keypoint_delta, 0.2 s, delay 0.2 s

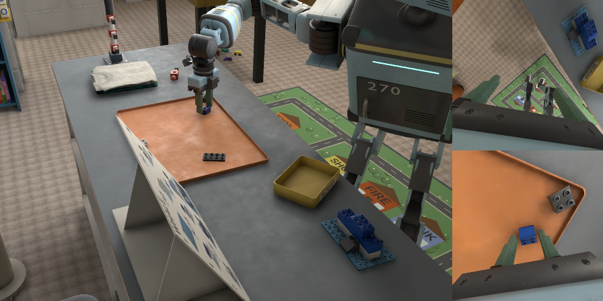R -72 753 1421, 0 100 -1, 56 1 83, 43. L 541 545 874, 0 100 0, -89 0 46, 110. Base. Camera 780, 0 55 84, 100 0 0

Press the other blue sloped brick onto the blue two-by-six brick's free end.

R500502500500500500500500500 L500500500 B500500500
